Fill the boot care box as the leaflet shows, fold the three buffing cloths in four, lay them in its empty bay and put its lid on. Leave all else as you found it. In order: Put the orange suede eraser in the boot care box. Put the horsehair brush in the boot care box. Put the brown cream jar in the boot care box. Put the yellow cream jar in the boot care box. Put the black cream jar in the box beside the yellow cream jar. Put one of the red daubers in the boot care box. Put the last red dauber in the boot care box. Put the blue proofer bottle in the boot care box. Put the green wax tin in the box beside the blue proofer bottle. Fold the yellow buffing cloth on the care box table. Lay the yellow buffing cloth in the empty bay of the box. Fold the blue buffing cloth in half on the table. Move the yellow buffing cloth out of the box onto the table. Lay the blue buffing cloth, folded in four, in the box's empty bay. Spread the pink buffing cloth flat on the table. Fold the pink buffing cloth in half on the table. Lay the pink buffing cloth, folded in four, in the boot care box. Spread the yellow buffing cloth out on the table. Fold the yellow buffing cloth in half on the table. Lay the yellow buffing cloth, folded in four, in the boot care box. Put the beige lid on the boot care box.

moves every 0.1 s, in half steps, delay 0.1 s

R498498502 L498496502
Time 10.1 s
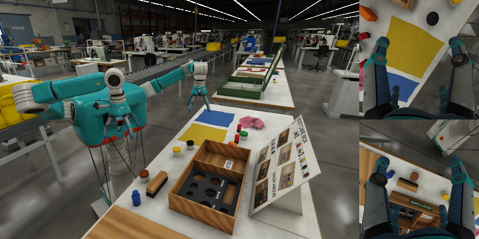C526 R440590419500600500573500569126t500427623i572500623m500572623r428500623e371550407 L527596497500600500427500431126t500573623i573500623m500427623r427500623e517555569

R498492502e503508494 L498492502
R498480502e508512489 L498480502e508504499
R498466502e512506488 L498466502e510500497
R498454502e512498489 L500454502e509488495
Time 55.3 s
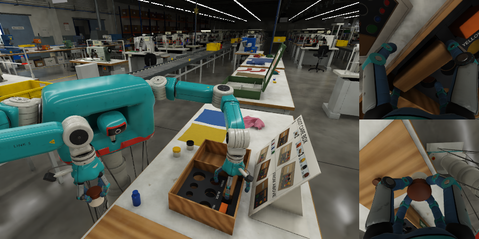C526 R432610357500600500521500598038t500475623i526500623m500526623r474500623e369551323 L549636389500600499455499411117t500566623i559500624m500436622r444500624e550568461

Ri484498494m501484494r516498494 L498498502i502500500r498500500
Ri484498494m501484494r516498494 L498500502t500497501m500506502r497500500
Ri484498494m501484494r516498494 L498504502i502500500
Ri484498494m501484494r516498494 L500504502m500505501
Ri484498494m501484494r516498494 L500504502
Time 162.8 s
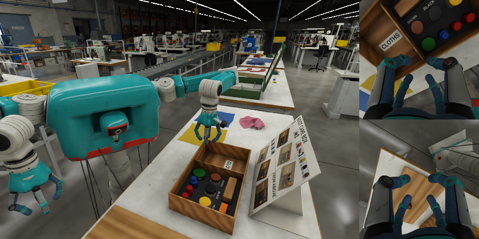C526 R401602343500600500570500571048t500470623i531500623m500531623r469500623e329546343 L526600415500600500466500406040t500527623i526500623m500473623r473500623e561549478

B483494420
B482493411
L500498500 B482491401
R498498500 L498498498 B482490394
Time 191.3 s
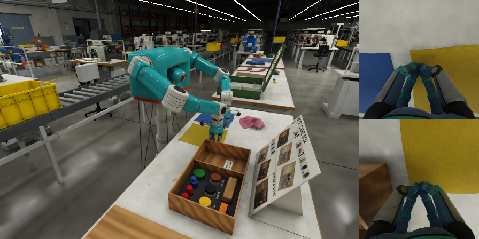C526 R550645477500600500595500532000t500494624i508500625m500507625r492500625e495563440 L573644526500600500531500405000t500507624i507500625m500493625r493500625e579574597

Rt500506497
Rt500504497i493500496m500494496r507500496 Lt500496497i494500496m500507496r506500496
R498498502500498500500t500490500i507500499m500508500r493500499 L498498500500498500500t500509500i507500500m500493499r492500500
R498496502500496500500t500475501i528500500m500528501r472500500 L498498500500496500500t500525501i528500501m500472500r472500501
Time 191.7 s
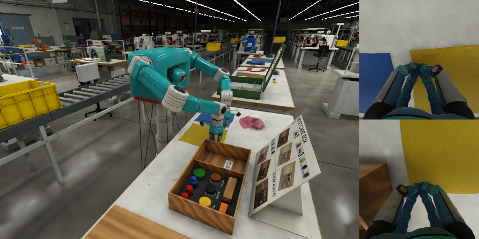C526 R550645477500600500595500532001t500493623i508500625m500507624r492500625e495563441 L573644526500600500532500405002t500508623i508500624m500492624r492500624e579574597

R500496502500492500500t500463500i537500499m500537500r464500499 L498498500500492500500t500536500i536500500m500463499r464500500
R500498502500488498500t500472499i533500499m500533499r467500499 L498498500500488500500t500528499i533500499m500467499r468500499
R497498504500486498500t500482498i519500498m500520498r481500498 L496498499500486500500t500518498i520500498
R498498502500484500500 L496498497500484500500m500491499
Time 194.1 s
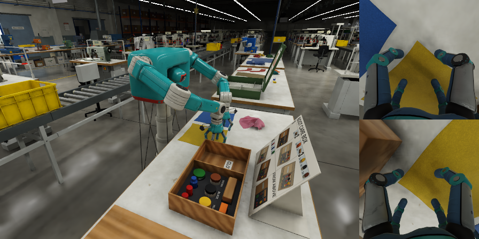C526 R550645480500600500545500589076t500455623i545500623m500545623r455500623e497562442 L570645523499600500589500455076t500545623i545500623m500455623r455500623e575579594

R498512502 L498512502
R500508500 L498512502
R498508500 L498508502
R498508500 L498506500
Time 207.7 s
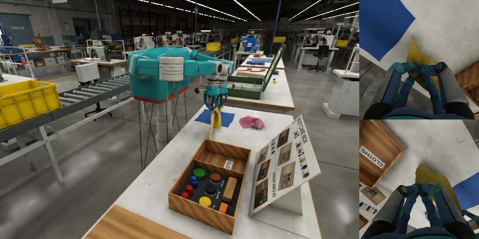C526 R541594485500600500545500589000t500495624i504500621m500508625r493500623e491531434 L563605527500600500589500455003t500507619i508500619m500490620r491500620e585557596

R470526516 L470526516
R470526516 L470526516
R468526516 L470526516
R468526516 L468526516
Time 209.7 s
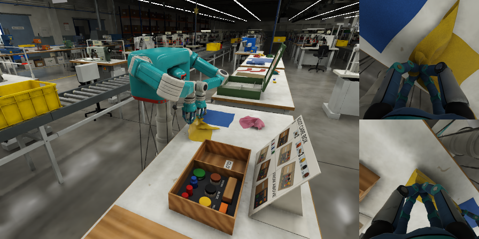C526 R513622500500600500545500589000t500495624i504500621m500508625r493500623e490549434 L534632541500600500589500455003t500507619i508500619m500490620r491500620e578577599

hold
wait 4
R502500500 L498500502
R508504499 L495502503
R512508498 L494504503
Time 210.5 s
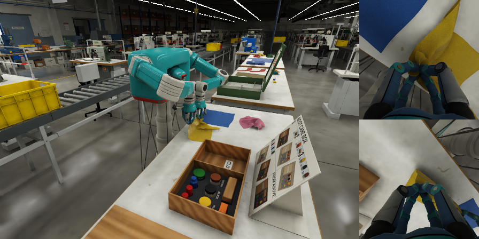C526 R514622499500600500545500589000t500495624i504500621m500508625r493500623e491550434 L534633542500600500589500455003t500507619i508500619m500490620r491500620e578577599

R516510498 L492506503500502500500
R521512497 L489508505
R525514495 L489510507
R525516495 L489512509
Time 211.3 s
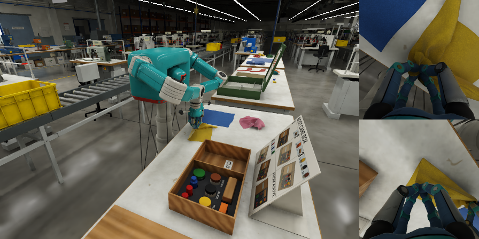C526 R523629498500600500546500589000t500495624i504500621m500508625r493500623e493553436 L530638544500600500589500454003t500507619i508500619m500490620r491500620e576581600

R525522495 L512514500
R523522495 L519512497
R523522495 L521510495
R523522495 L521508495
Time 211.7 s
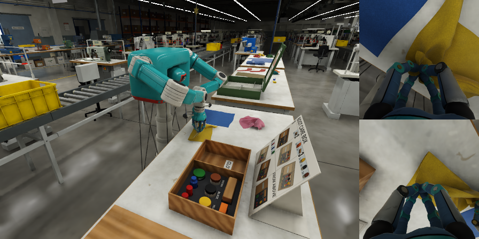C526 R529635496500600500545500589000t500495624i504500621m500508625r493500623e495557439 L533642543500600500589500455003t500507619i508500619m500490620r491500620e576582601

R523522497 L519506497
R523522497 L517506496
R521522495 L517506496
R521522495 L517506496
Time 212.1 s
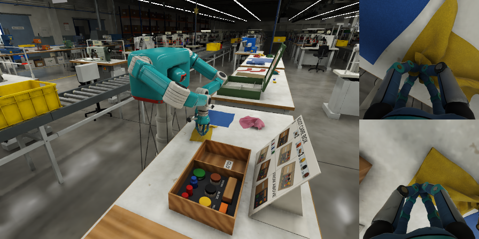C526 R534640495500600500545500589000t500495624i504500621m500508625r493500623e496559440 L537644542500600500589500454003t500507619i508500619m500490620r491500620e577581602

R521518495 L512504498
R517514496 L510504497
R512512498 L508502499
R508510499 L506502499
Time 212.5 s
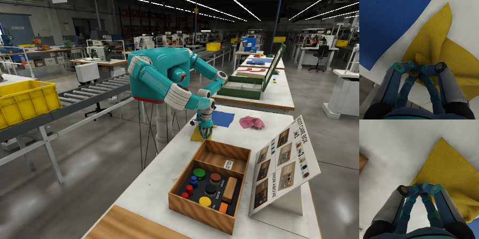C526 R538645494500600500545500589000t500495624i504500621m500508625r493500623e498562442 L540645541500600500589500455003t500507619i508500619m500490620r491500620e577581603

R506506499 L504500499
hold
hold
hold
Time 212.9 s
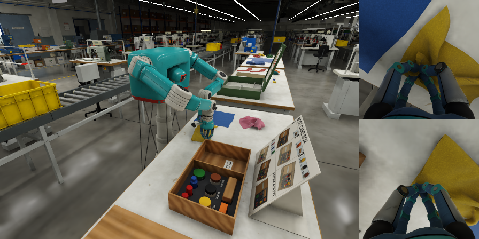C526 R540647494500600500545500589000t500495624i504500621m500508625r493500623e498563443 L541646541500600500589500455003t500507619i508500619m500490620r491500620e577581603

Rt500520485i478500483m500470475r528500478 Lt500491493i481500487m500519486r518500487
Rt500503494i495500494m500488488r510500491 Lt500507501i499500498m500501498r500500498
Rt500484499i517500502m500512497r487500499 Lt500525504i522500503m500479503r478500503
Rt500477500i525500503m500521498r478500500 Lt500531504i530500504m500471503r470500504
Ri525500504m500523500r475500502 Lt500527502i531500503m500470503r471500503
Rt500488501i515500502m500516501r483500502 Lt500513500i517500501m500483501r483500501
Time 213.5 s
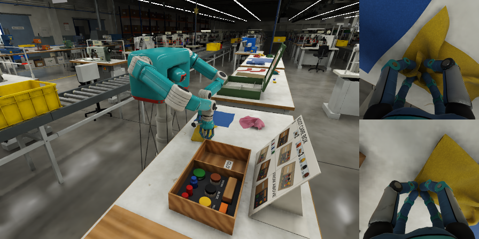C526 R540647494500600500545500589028t500478623i520500622m500519622r481500622e498563443 L541646541500600500589500455047t500532623i528500623m500472623r471500623e577581603

Rt500495500m500507501r493500501 Lt500504500m500493500r493500500
Rt500498500i501500500m500501500r499500500 Lm500499500r498500500
Rr501500500
hold
L500498502
R500498500 L504498503
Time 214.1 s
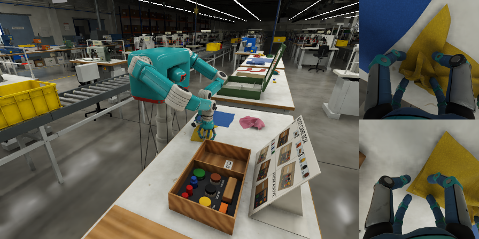C526 R540647494500600500545500589046t500471623i529500623m500530623r470500623e498563443 L541646541500600500589500455065t500539623i539500623m500461623r461500623e577581603

L508498503
R500498498 L508498503
R500498498 L508498503
R500498498 L508498503
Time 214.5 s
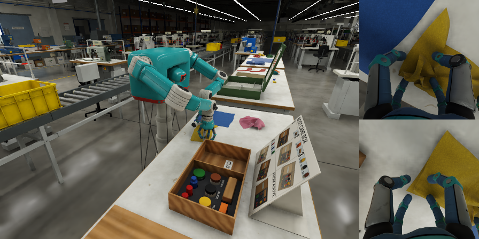C526 R540647493500600500545500589046t500471623i529500623m500530623r471500623e498563443 L543646542500600500589500455065t500539623i539500623m500461623r461500623e578581604

R500496498 L507498505
L507498505
R500496498 L506498503
R500498498 L508500503
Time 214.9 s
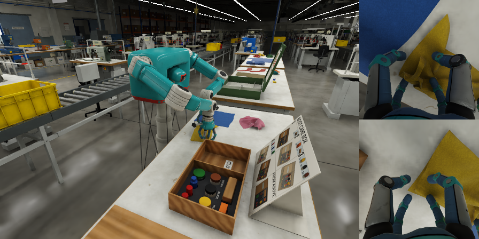C526 R540647493500600500545500589046t500471623i529500623m500530623r471500623e498563443 L545646542500600500589500455065t500539623i539500623m500461623r461500623e579580605

L508500503
R500498500 L507498505
R500498498 L505498505
L506498503
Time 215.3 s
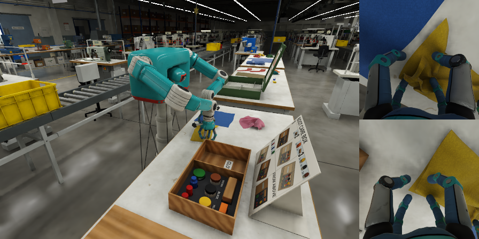C526 R541647492500600500545500589046t500471623i529500623m500530623r471500623e498563443 L547646543500600500589500455065t500539623i539500623m500461623r461500623e579580607

R500498498 L508498503
R500496498 L508498503
R500494498 L506494503
R500488500 L504488503
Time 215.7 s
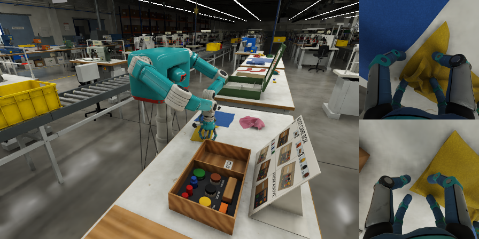C526 R541646492500600500545500589046t500471623i529500623m500530623r471500623e498562443 L549646543500600500589500455065t500539623i539500623m500461623r461500623e580579608

R498480500 L502480502
R498472502 L502472502
R498466502 L504462501
R500458500 L504454501
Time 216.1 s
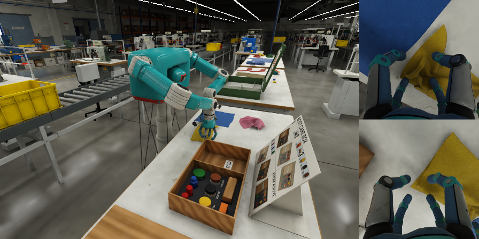C526 R541642492500600500545500589046t500471623i529500623m500530623r471500623e498560442 L549642544500600500589500455065t500539623i539500623m500461623r461500623e581576608

R500454500 L506452501
R498454500 L504452501
R498456502 L504454499
R498464502e503474496 L504462501
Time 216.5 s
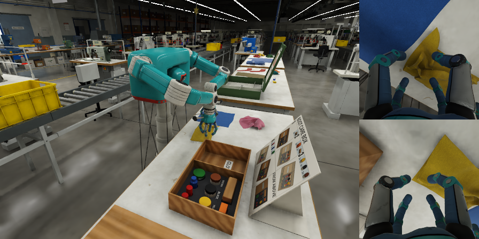C526 R541633492500600500545500589046t500471623i529500623m500530623r471500623e497554440 L551632544500600500589500454065t500539623i539500623m500461623r461500623e584571608

R498472500 L504470501
R500480500 L500478502
R500488502 L498486500
R498494502
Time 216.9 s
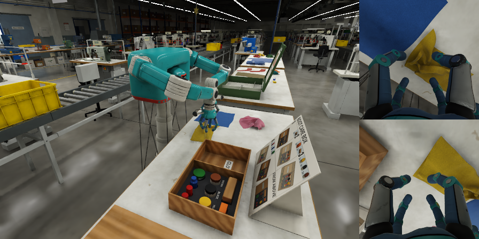C526 R541628492500600500545500589046t500471623i529500623m500530623r471500623e498551440 L551627544500600500589500454065t500539623i539500623m500461623r461500623e585569608

R498496500
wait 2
Lt500502501i503500501m500498501r497500501
Lt500510502i515500502m500490502r485500502
Lt500521503i532500500m500479503r468500500
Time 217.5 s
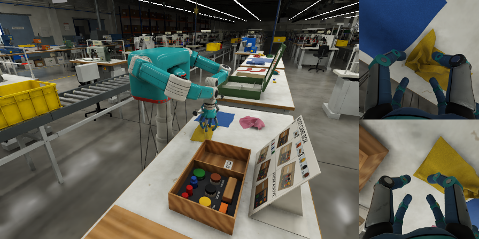C526 R541628492500600500545500589046t500471623i529500623m500530623r471500623e498551439 L552626544500600500589500454068t500540624i541500623m500460624r459500623e585569608

Lt500529500i545500490m500472500r454500490
Lt500521499i542500484m500476498r458500484
Lt500514497i526500487m500485497r477500489
Li514500490r489500492
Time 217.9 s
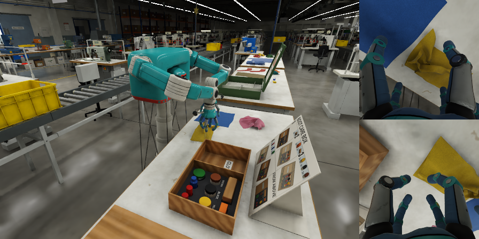C526 R541628492500600500545500589046t500471623i529500623m500530623r471500623e498551439 L552626544500600500589500454124t500569625i587500615m500432625r413500615e585569608

Lr494500495
hold
Lt500491500m500508500
L500498502500502500500t500488500m500512500
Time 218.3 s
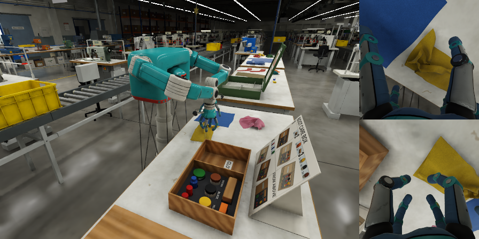C526 R541628492500600500545500589046t500471623i529500623m500530623r471500623e498551439 L552626544500600500589500454126t500573623i593500612m500428623r407500611e585569608

L500500502500506500500t500489500
L498500500500508500500t500491499m500510499
L498500500498508500500t500493499m500510499
L498502500498510500500t500495500m500511500
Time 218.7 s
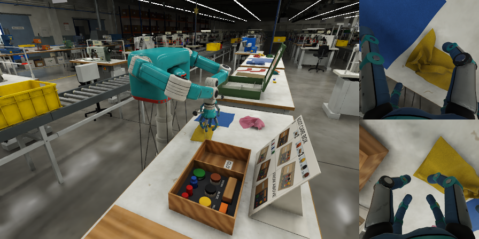C526 R541628492500600500545500589046t500471623i529500623m500530623r471500623e498551439 L552627544500600500587500451103t500558623i592500612m500442623r406500611e585569608

L498504500500514500500t500495500m500512500
L498504500500516500500t500494500m500512500
L496504499500518500500t500492500m500512500
L498506500500520500500t500492500m500512500
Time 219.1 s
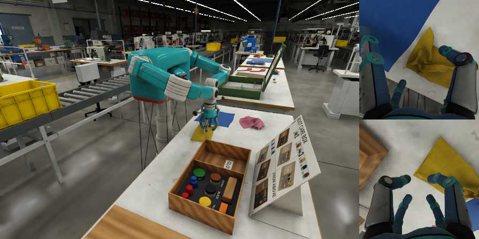C526 R541628492500600500545500589046t500471623i529500623m500530623r471500623e498551439 L551628543500600500582500443085t500552623i592500612m500454623r406500610e585569608

L498506500500520500500t500492500m500512500
L496506499500520500500t500493500m500512500
L496506499500522500500t500490500m500512500
L498506500500522500500t500488500m500505500
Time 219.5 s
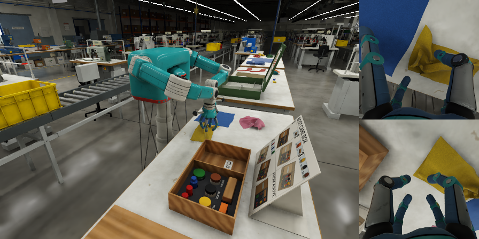C526 R541628492500600500545500589046t500471623i529500623m500530623r471500623e498551439 L551630543500600500573500431062t500543623i592500612m500467623r406500610e585568608

L498506498500522500500t500488500m500506500
L498506498500522500500t500488500m500504500
L496506499500520500500t500498499m500506498
L496506499500520500500t500491497i502500498m500517494r500500499
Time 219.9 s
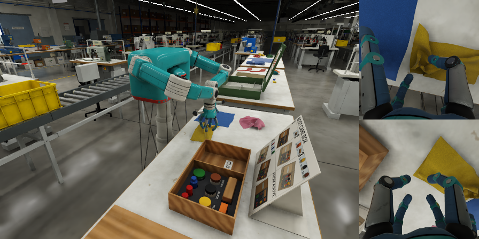C526 R541628492500600500545500589046t500471623i529500623m500530623r471500623e498551439 L551632543500600500559500419038t500527623i592500612m500476623r406500610e585568606

L498506500500522500500t500498499i504500497m500502499r498500498
L498506500500522500500t500490497i502500498m500511496r499500499
L498506500500522500500t500501502i504500496m500493503r497500497
L498506500500522500500t500498500i503500497m500502500
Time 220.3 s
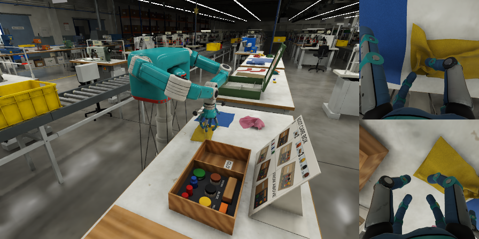C526 R541628492500600500545500589046t500471623i529500623m500530623r471500623e498551439 L550634542499600500545500411022t500521621i592500612m500485620r407500611e585568606

L498506500500520500500t500502502i504500496m500492503
L496506497500520500500
L496506497500520500500
L498506500500518500500
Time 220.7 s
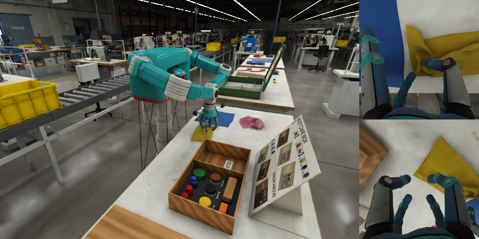C526 R541628492500600500545500589046t500471623i529500623m500530623r471500623e498551439 L550636542499600500532500405029t500522623i592500612m500480622r407500612e584568605

L498504502498516500500
L498502500498514500500
L498502500500512500500
L498502500500510500500
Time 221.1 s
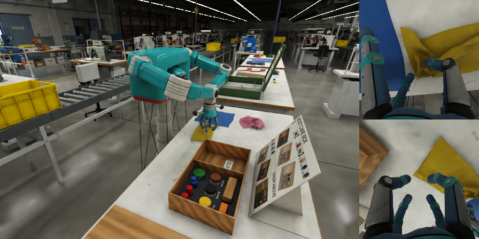C526 R541628492500600500545500589046t500471623i529500623m500530623r471500623e498551439 L550637542499600499519499402032t500523623i592500612m500478623r407500612e584568604

L498500500500506500500
L498498500500504500500
L498498502
hold
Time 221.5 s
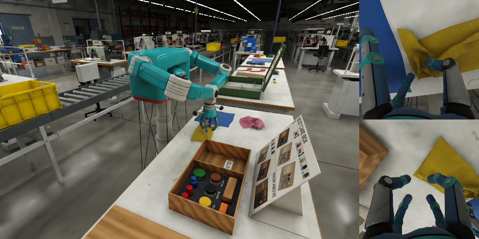C526 R541628492500600500545500589046t500471623i529500623m500530623r471500623e498551439 L550638542499600499514500401032t500523623i592500612m500478623r407500612e584567604

hold
hold
L498500500500504500500t500498499m500503499
L500502502500508498500t500491496i502500498m500513494r498500498
L499504504500512498500t500497499i504500497m500505498r496500497
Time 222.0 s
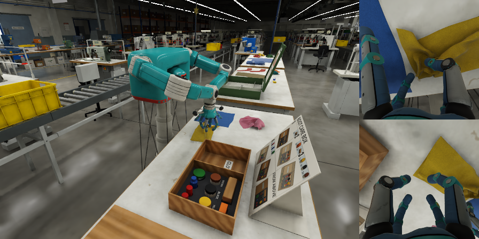C526 R541628492500600500545500589046t500471623i529500623m500530623r471500623e498551439 L550638542499600500512500401029t500522622i592500612m500479623r407500612e584568604

L497506504500516500500t500491496i502500498m500513494r498500498
L499510504500522500500t500503502i504500496m500495503r496500496
L499512504500526500500t500498500i503500498m500503500r498500498
L499512506500528500500t500505503i504500496m500492504r496500496
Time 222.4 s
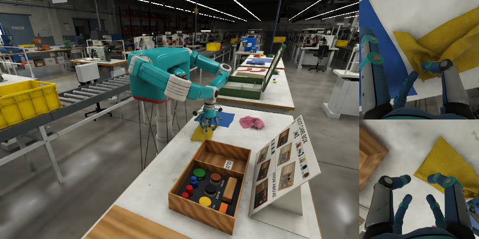C526 R541628492500600500545500589046t500471623i529500623m500530623r471500623e498551439 L550641543500600500496500400018t500517621i592500612m500486621r408500612e584567604

L497510506500524498500i503500497r497500497
L497506504500518498500i503500498r495500495
L498506502500514500500
L500508502500508500500
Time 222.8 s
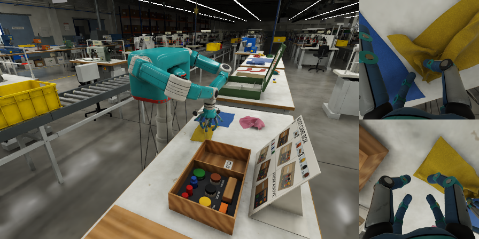C526 R541628492500600500545500589046t500471623i529500623m500530623r471500623e498551439 L550643543500600500482500402025t500520623i596500608m500481623r407500612e584567604

L500510502500504500500r497500497
L498510502i501500499r497500497
L498512502
L500512500
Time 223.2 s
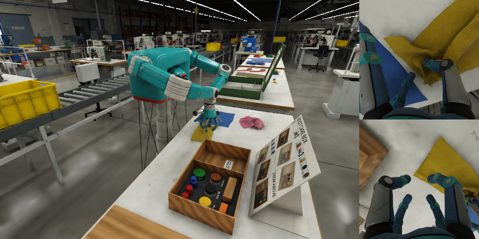C526 R541628492500600500545500589046t500471623i529500623m500530623r471500623e498551439 L550646543500600500479500402026t500520623i595500610m500481623r407500612e584569604

L500510500
L498506502
hold
hold
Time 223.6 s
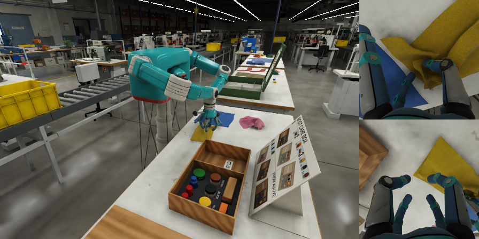C526 R541628492500600500545500589046t500471623i529500623m500530623r471500623e498551439 L550648543500600500479500402026t500520623i595500610m500481623r407500612e583570604

hold
Lt500495500i501500499m500504500
hold
Lm500504500
Lt500495500m500504500
Lt500495500m500504500
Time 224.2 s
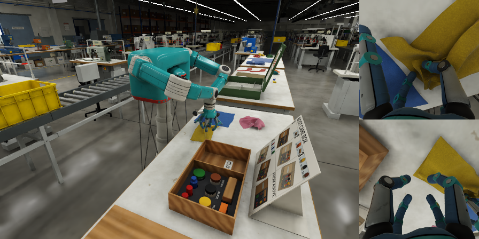C526 R541628492500600500545500589046t500471623i529500623m500530623r471500623e498551439 L550648543500600500479500402018t500515623i594500610m500484623r407500612e583570604

Lm500504500
Lt500495500m500505500
Lt500495500m500505500
Lt500495500m500505500
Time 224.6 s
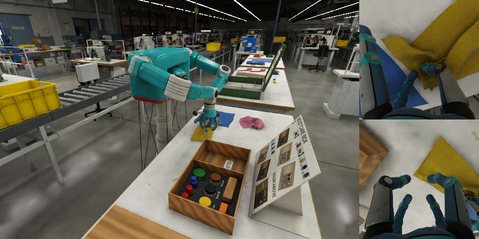C526 R541628492500600500545500589046t500471623i529500623m500530623r471500623e498551439 L550648543500600500479500402009t500510623i594500610m500488623r407500612e583570604

Lt500495500m500505500
Lt500495500m500505500
Lt500495500m500506500
Lt500493499m500508501
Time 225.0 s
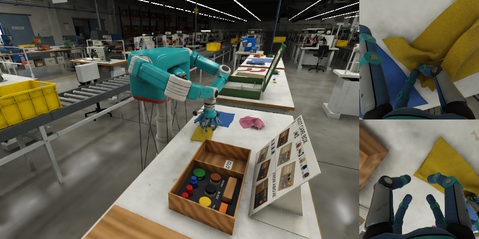C526 R541628492500600500545500589046t500471623i529500623m500530623r471500623e498551439 L550648543500600500479500402000t500506624i594500610m500492624r407500612e583570604

Lm500509500
Lt500492496m500510495
Lt500485492i499500500m500519490r499500499
Lt500479487i497500503m500527484r501500501
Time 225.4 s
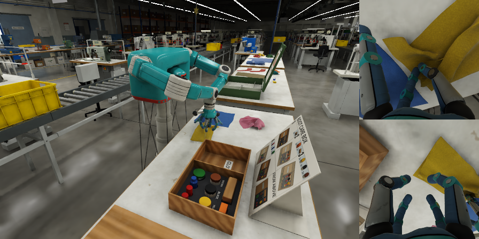C526 R541628492500600500545500589046t500471623i529500623m500530623r471500623e498551439 L550648543500600500479500402000t500506626i594500610m500493627r407500612e583570604

Lt500479487i495500504m500529483r504500503
Li495500504r505500503
Li495500504r505500503
Li495500503r506500504
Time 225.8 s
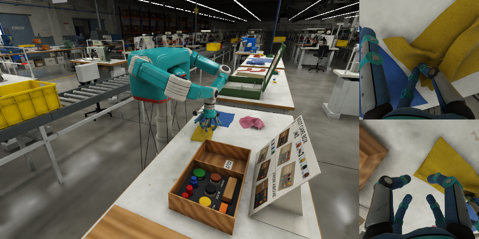C526 R541628492500600500545500589046t500471623i529500623m500530623r471500623e498551439 L550648543500600500479500402000t500507627i589500615m500495627r413500615e583570604

Lr506500503
Li498500501r506500503
L500498500i496500503r505500503
L502494500i495500503r506500503
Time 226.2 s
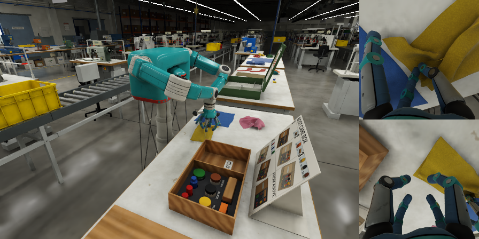C526 R541628492500600500545500589046t500471623i529500623m500530623r471500623e498551439 L550647543500600500479500402000t500507627i584500617m500495627r419500619e583570604

L506488501i496500502
L510484501i500500499
L514484500i499500500
L518488500i497500501
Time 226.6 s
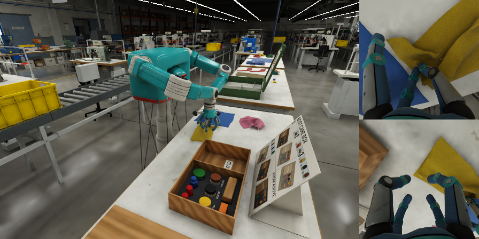C526 R541628492500600500545500589046t500471623i529500623m500530623r471500623e498551439 L552645543500600500479500402000t500507626i581500620m500495627r424500622e584568605

L520492501i495500502
L520496501
L516496502
L512496502
